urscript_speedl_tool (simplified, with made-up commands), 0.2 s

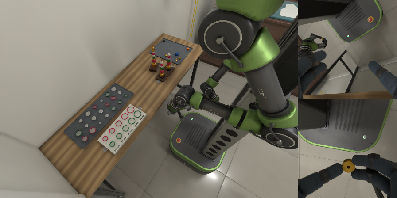R 409 1076 627, 0 100 0, -95 0 32, 12, tips 0 -15 130, 12 15 131, -12 13 130. L 127 776 437, 33 90 28, -91 38 -15, 71, tips 0 45 145, 12 -43 146, -12 -43 147. Base. Camera 1629, -7 82 56, 100 8 0

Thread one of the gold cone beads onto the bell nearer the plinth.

right: speedl(in_tool([0.000, 0.002, -0.002, 0.00, 0.00, 0.00]), a=5)
right: rq_move(239)
right: set_thumb([0.000, 0.000, 0.000])
right: set_index([0.000, 0.000, 0.000])
right: set_middle([0.000, 0.000, 0.000])
left: speedl(in_tool([-0.001, -0.003, -0.003, 0.00, 0.00, 0.00]), a=5)
left: rq_move(110)
left: set_thumb([0.000, 0.000, 0.000])
left: set_index([0.000, 0.000, 0.000])
left: set_middle([0.000, 0.000, 0.000])
set_base([0.000, 0.000, 0.00])
